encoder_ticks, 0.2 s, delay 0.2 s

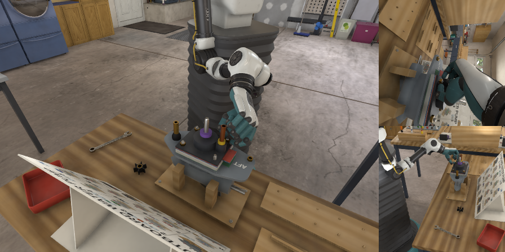R joints 5 -2 102 -37 -63 -18, 470 -343 199, 6 -71 -70, 100 9 -1, 8, tips 17 30 106, 18 63 108, 7 43 74, -10 40 66, -21 40 59. Torso joints 450. Base. Camera 797 -609 562, -71 35 -61, 44 90 1
2104,2028,3209,1629,1334,1842,8,17,30,106,18,63,108,7,43,74,-10,40,66,-21,40,59,450,0,0,2048

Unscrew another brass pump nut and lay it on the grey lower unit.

2242,1983,2995,1386,1133,2167,1,18,35,106,19,58,108,7,43,73,-10,40,66,-21,40,60,450,0,0,2048
